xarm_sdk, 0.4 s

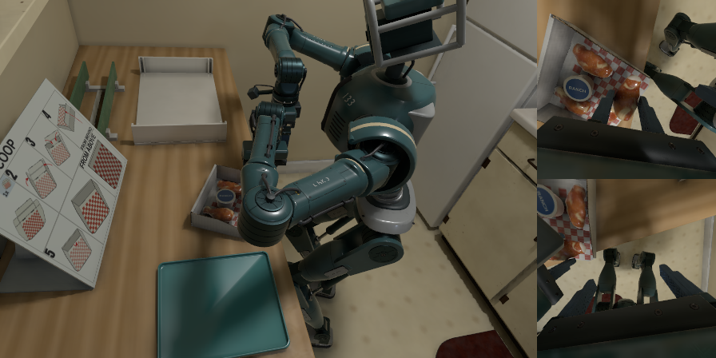R 278 39 131, -1 -1 -100, 33 -94 1, 110. L 299 169 73, 0 1 -100, -95 -32 0, 41. Base. Camera 225 865 737, 6 -73 -68, -98 -18 12
right.set_servo_cartesian([278.2, 38.6, 131.3, 179.7, 0.6, 19.4])
right.set_gripper_position(850)
left.set_servo_cartesian([298.9, 168.7, 73.4, -179.8, 0.5, -71.4])
left.set_gripper_position(319)
base.move(0.0, 0.0, 0.0)

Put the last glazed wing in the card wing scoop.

right.set_servo_cartesian([278.1, 38.6, 131.1, 179.6, 0.6, 19.4])
left.set_servo_cartesian([298.3, 168.7, 28.2, -179.6, 0.1, -71.2])
left.set_gripper_position(300)
base.move(-0.2, 0.0, 0.0)
